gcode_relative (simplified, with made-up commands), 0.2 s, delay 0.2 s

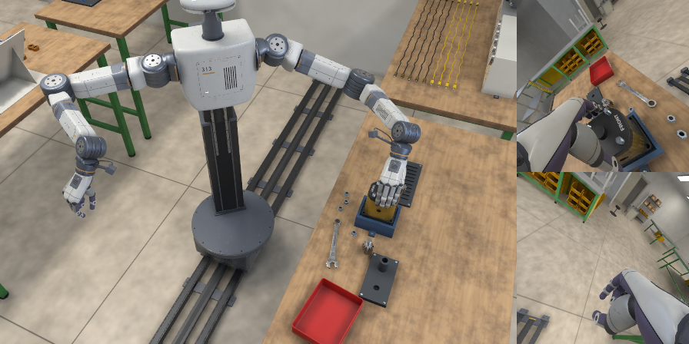R 474 -530 218, 0 0 -100, 65 -76 0, 12, tips 15 28 124, 15 66 125, 6 43 74, -10 40 66, -22 39 60. L 625 455 164, 0 0 -100, -78 63 0, 96, tips 15 10 124, 21 -103 125, 4 -104 125, -12 -104 122, -28 -102 103. Base. Camera 1525 -187 1372, -67 15 -73, 25 97 -3

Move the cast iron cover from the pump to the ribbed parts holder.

T2 G91 G1 X0.0 Y0.0 Z0.0 A0.0 B0.0 C0.0 S63.9
T2 M100 (thumb) 0.1 -7.4 0.5
T2 M100 (index) -0.1 9.8 0.4
T2 M100 (middle) 0.0 7.7 0.0
T2 M100 (ring) 0.0 7.7 0.0
T2 M100 (little) 0.0 5.0 2.0
